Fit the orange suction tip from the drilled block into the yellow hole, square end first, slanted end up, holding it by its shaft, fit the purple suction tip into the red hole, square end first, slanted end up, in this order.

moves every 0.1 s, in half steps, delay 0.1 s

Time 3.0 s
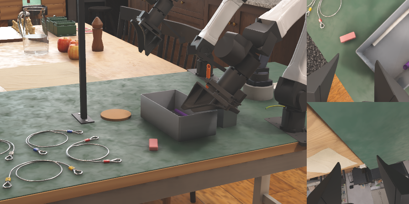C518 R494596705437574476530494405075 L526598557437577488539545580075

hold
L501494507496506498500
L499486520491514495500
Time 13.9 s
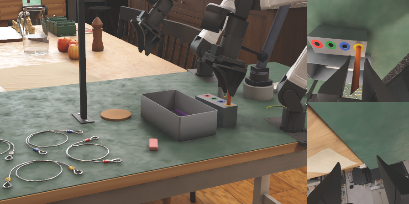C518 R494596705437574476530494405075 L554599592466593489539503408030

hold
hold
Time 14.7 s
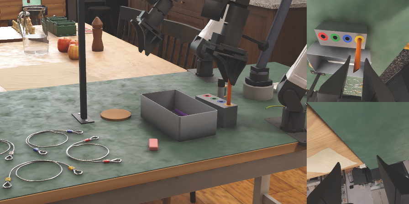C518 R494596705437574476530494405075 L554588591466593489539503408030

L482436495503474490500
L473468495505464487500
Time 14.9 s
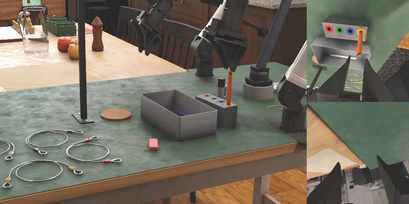C518 R494596705437574476530494405075 L553580591468594488543503410030

L469488495506458488500
L471498496508456488500
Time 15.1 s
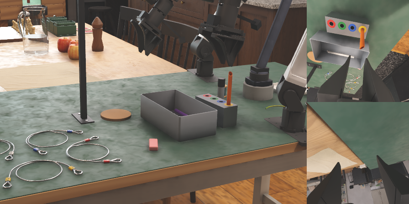C518 R494596705437574476530494405075 L551578591474596487552503415030

L475504496508456488500
L476508499510456489500
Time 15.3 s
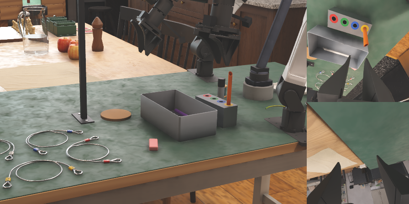C518 R494596705437574476530494405075 L548578591478597486563503422030

L475512501512456490500
L476514503512456490500
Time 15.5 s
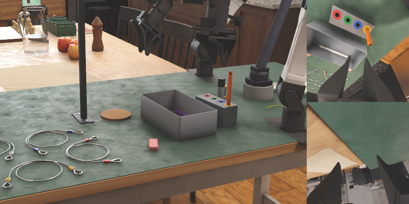C518 R494596705437574476530494405075 L546579591483598487572503431030

L478514504514456489500
L477514506514458489500
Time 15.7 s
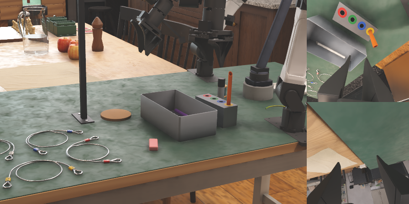C518 R494596705437574476530494405075 L544580591488599488581503441030

L475514509514458491500
L472516510514456491500
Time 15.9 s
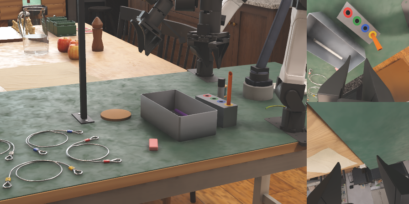C518 R494596705437574476530494405075 L542582592492599491587503452030

L472518510514456491500
L470520509514456489500
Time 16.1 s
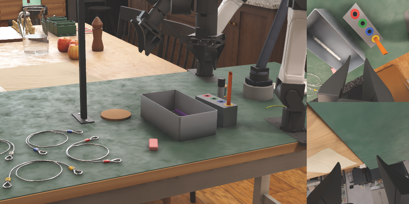C518 R494596705437574476530494405075 L540583593495600494593503463030

L469520508514458489500
L466524509514458489500
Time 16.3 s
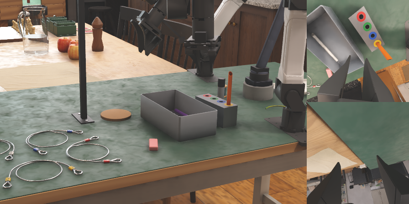C518 R494596705437574476530494405075 L537585593499600498597501476030

L466526509514458487500
L462528512514458487500
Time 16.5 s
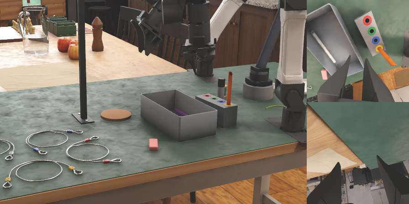C518 R494596705437574476530494405075 L535587594502600502599498487030

L462530512512458486500
L461534514513458484500
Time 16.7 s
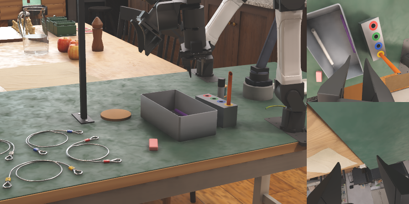C518 R494596705437574476530494405075 L532590595506600507600494500030

L460540513513458484500
L458544512511458483500
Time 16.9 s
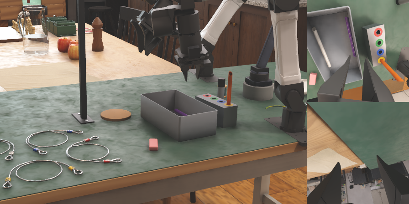C518 R494596705437574476530494405075 L529593596509599511599489512030

L455548513509460482500
L457550514510462480500
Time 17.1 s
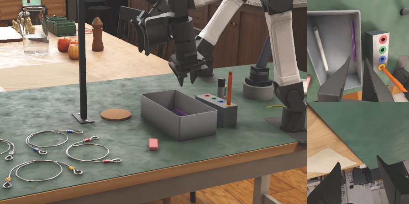C518 R494596705437574476530494405075 L525597598513598516596484523030

L460550511509466482500
L470542509506472485500
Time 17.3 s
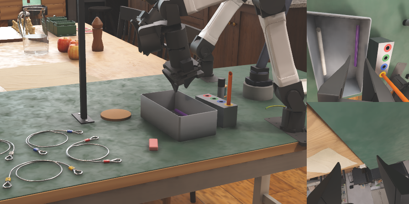C518 R494596705437574476530494405075 L522601599516597520592478533030

L478532509504480488500
hold
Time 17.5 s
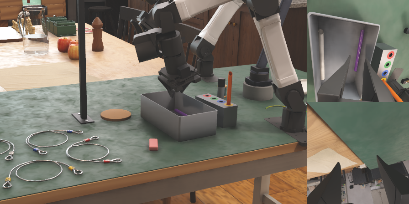C518 R494596705437574476530494405075 L519605600519596523588473539030

L493510501502494496500
hold
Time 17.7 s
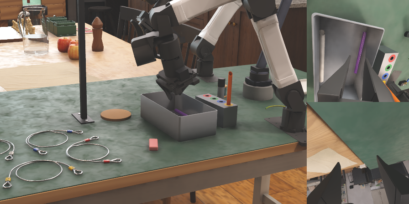C518 R494596705437574476530494405075 L519606600520595524586471542030

hold
L507508499502500501483
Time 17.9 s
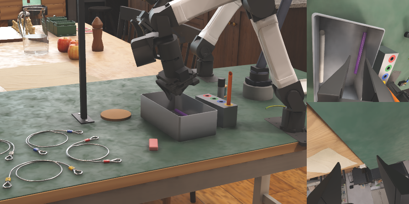C518 R494596705437574476530494405075 L519606600520595524586471542030

L518516496
L531526496
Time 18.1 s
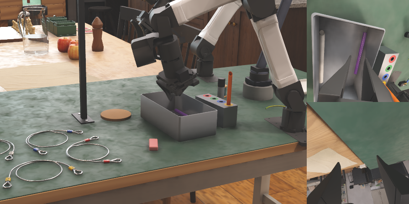C518 R494596705437574476530494405075 L519607600520595524586471542016

L536530496
L535532498
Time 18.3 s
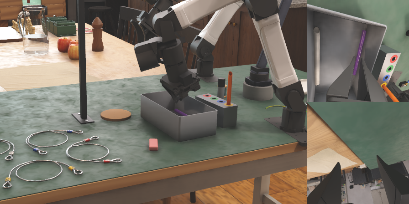C518 R494596705437574476530494405075 L522610599521595524586471542013

L530532498
L523528503
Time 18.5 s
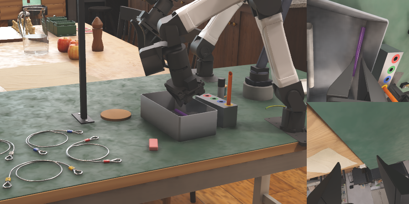C518 R494596705437574476530494405075 L525613599520595524586471542013

L515522506
L507514504
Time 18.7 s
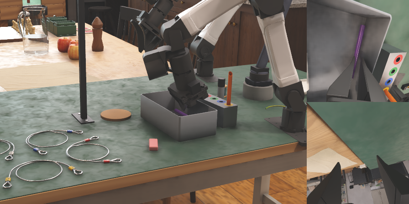C518 R494596705437574476530494405075 L527615600520595525586471542013

hold
hold
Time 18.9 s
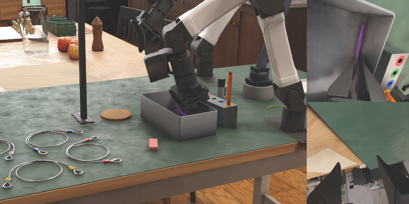C518 R494596705437574476530494405075 L527616600520595525586471542013

hold
L503506504502502501500
L505514507
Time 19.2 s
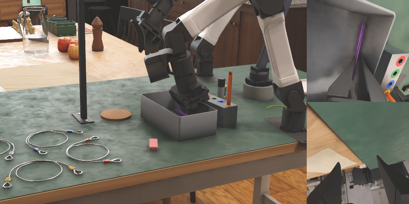C518 R494596705437574476530494405075 L527617600520595525586471542013

L505522507
L504528505501502498500
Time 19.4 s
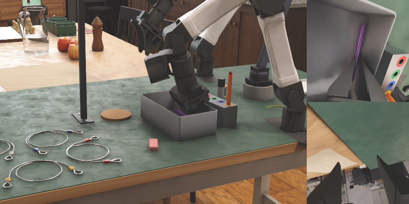C518 R494596705437574476530494405075 L528617600520595525586471541013

L504526502
L501518498500500500500
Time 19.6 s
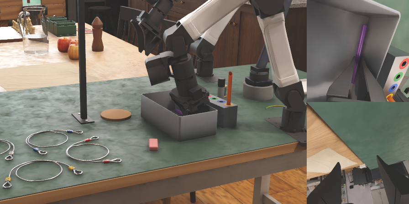C518 R494596705437574476530494405075 L528619600520595525587471541013

L495508497495500509500
L488500494491500518500
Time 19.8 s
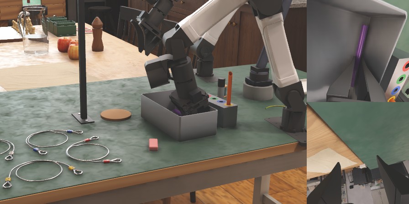C518 R494596705437574476530494405075 L528621600520595525586471541013

L478494486488498528500
L471492483486498536500
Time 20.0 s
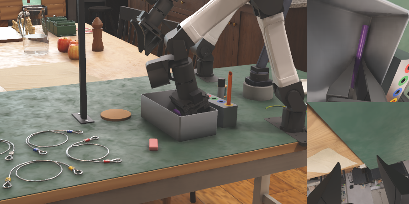C518 R494596705437574476530494405075 L527621600516596523587475542013

L466492482490498536500
L466494482496498534500
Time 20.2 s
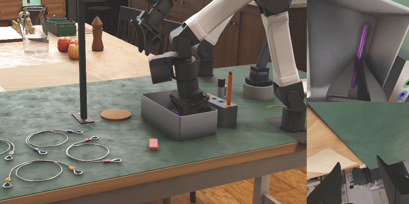C518 R494596705437574476530494405075 L525620598507598519589485543013

L472496485501500528500
L480498487503500520500
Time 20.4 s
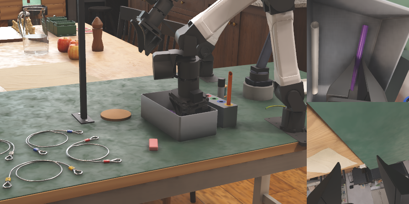C518 R494596705437574476530494405075 L522620597497598518590495544013

L488498492
hold
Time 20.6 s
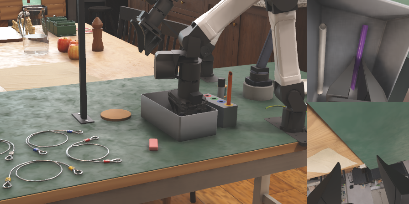C518 R494596705437574476530494405075 L520620596490598518590501544013

L498496499
L500496500501500503500
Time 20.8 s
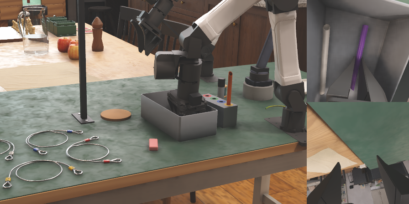C518 R494596705437574476530494405075 L519620595489598519590502544013

hold
hold
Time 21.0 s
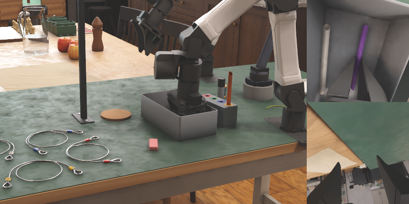C518 R494596705437574476530494405075 L519620595489598519590502544013

L500502500502500501497
L500506500
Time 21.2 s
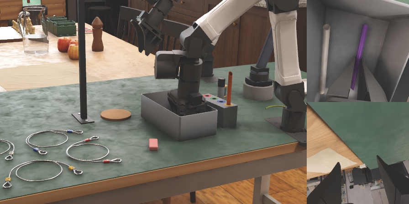C518 R494596705437574476530494405075 L519620595488598519590502544013

hold
hold
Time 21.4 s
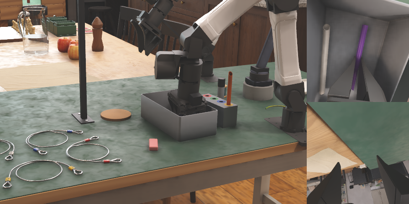C518 R494596705437574476530494405075 L519620595488597519590502544011

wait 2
L500474496
L503442490
L509408478
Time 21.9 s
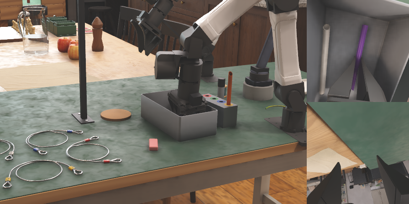C518 R494596705437574476530494405075 L520619595488597519590502544011

L515394463498500504500
L525408434494498503500
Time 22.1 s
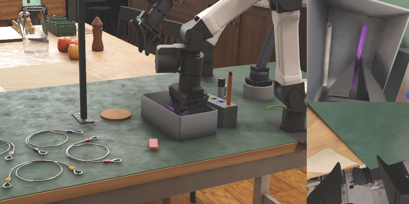C518 R494596705437574476530494405075 L520613594489598519590502544011

L535436410487498502500
L542472402486498502500
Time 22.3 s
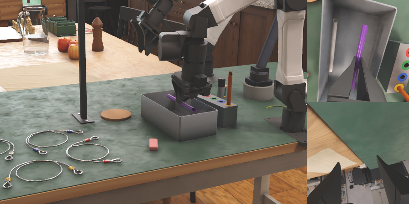C518 R494596705437574476530494405075 L522604589488598518590503544011

L542496411486500502500
L528516442490500502500
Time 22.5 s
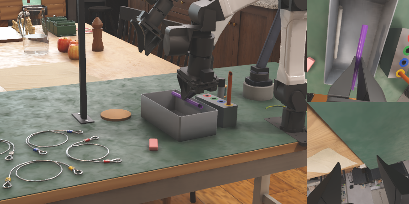C518 R494596705437574476530494405075 L526601580488598514590505544011

L515534476
L507542490498500499500
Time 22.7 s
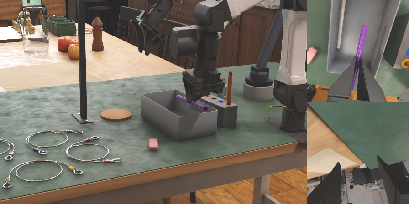C518 R494596705437574476530494405075 L528602574487599510590507544011

L506540489
L506534492
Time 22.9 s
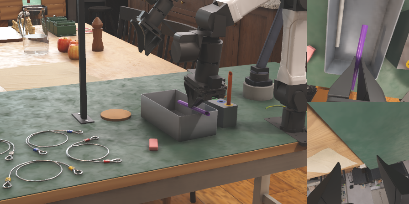C518 R494596705437574476530494405075 L529605574487599510590507544011

L506530492
L508522493
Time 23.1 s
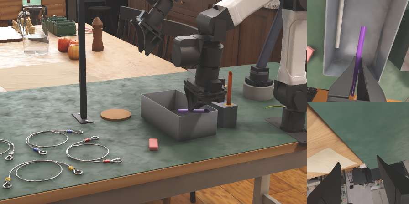C518 R494596705437574476529494405075 L529608573486599510590508544011

hold
L505512496
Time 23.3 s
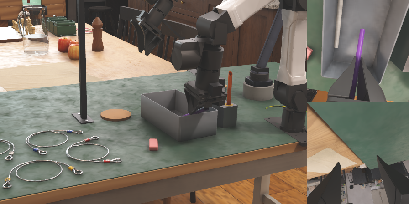C518 R494596705437574476530494405075 L529609573486599510590508543011

hold
L504506497499498497495
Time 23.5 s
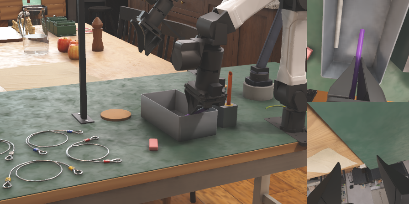C518 R494596705437574476530494405075 L529609573486599510590508543011

L500478504498500499495
L494446512496502500495
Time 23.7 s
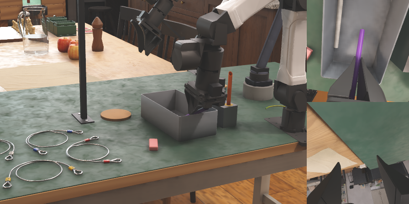C518 R494596705437574476530494405075 L529609573487599510590508543011

L488426523488514505500
L482422534483528511500
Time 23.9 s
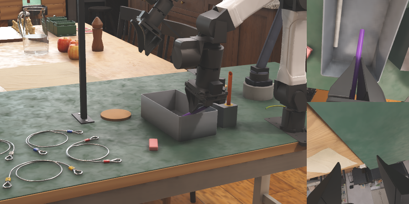C518 R494596705437574476530494405075 L529606574488599510590507543010

L489434539477536513500
L494446542476538512500
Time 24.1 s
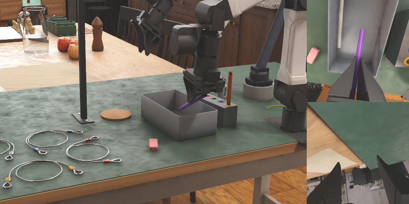C518 R494596705437574476530494405075 L528600576485599506592511537010

L499454540476538512500
L500458538476538512500
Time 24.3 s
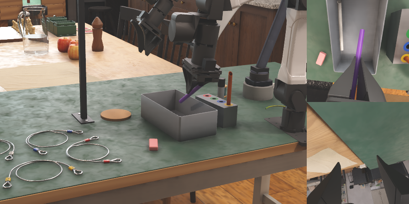C518 R494596705437574476530494405075 L527595580482598501595517525010

L501460537474538511500
L502462535474538511500
